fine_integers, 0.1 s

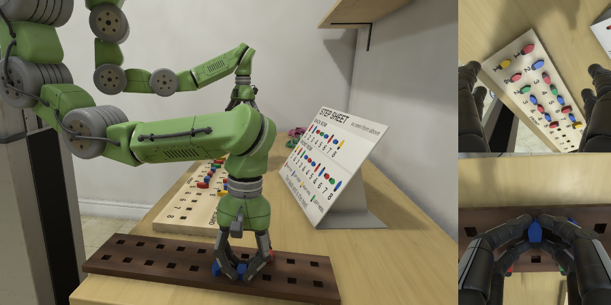R 490 -349 34, 0 0 -100, -98 18 0, 6, tips 19 -10 147, 18 12 147, -18 13 147, -18 -12 147. L 520 312 189, 0 0 -100, 73 -68 0, 126, tips 18 74 147, 18 -74 147, -18 -74 147, -18 74 147. Base. Camera 457 -802 379, 1 96 -27, 100 -1 1
48975,-34939,3440,-20116,24121,36,623,1891,-1026,14699,1842,1197,14705,-1842,1257,14744,-1842,-1201,14729,51952,31185,18858,28783,12486,20,12610,1842,7400,14657,1842,-7407,14654,-1842,-7407,14654,-1842,7408,14653,0,0,0

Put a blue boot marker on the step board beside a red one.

48983,-34918,3758,-20112,24126,29,0,1841,50,14199,1842,-369,14002,-1842,-411,13994,-1842,415,13976,51989,31153,18854,28786,12487,20,12610,1842,7401,14657,1842,-7408,14653,-1842,-7408,14653,-1842,7409,14653,0,-6,-3
